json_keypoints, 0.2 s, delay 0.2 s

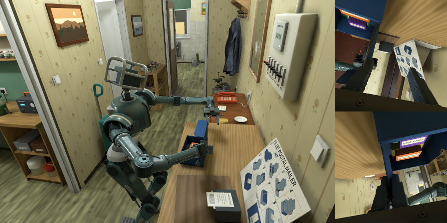R 519 -87 127, 1 83 -56, -100 2 0, 6. L 567 159 165, 14 -90 -41, 99 16 -1, 62. Base. Camera 565 -1049 856, -23 87 -44, 97 22 -7
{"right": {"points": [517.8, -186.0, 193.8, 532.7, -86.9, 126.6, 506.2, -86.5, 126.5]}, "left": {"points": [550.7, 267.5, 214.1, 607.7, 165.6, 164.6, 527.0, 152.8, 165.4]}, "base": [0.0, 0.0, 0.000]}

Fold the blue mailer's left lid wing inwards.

{"right": {"points": [517.6, -184.8, 188.3, 528.6, -86.8, 119.2, 508.5, -86.5, 119.4]}, "left": {"points": [520.8, 230.8, 212.2, 564.0, 122.4, 162.6, 482.0, 120.5, 163.3]}, "base": [-0.1, 0.2, 0.000]}
